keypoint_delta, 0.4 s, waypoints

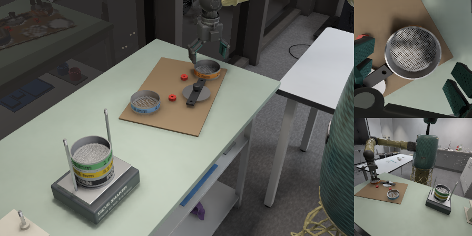R 122 780 1306, 0 100 0, 94 0 33, 112. Base. Camera 860, 0 64 77, 100 -1 0

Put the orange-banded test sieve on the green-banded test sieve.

R499549499 B500500500
